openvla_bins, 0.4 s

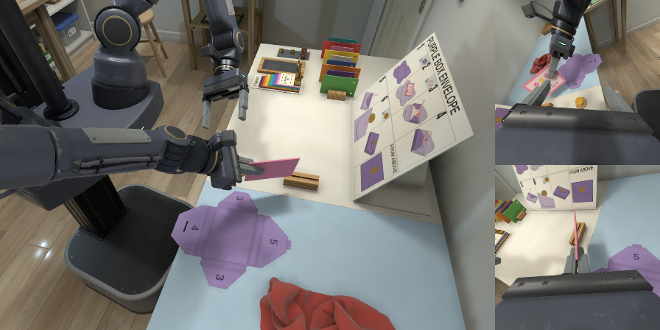R 22 9 711, 77 17 62, 18 87 -46, 2. L -61 -115 774, -4 96 -27, -84 12 53, 104. Base. Camera 650, 1 -66 -75

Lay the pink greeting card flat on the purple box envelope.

86 144 107 154 89 96 1 123 159 103 112 183 121 241 128 128 128
